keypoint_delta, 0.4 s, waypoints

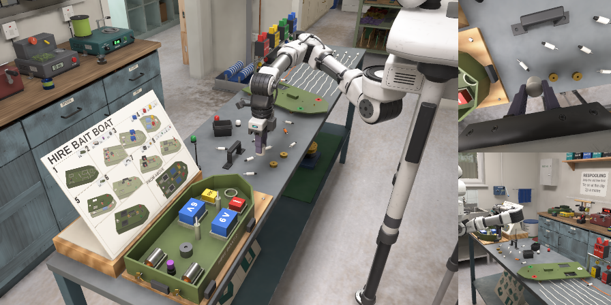R 94 683 1078, 1 100 0, 43 -1 90, 30. Base. Camera 790, -1 55 84, 100 2 0

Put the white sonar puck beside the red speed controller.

R412498372512499526487500473 B500500500
